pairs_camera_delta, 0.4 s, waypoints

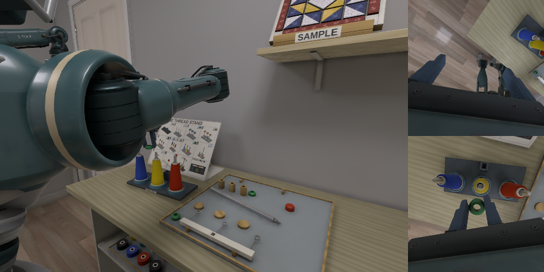R -223 35 808, 5 86 51, 99 4 -17, 29. L -581 -194 828, 1 98 22, 98 3 -19, 110. Base. Camera 1217, -1 -98 -22

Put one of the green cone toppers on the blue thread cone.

R: position x=-70 y=+3 z=+47 rotation rx=+0.4 ry=+0.0 rz=+0.2 grip=-28 | L: position x=+0 y=+0 z=+0
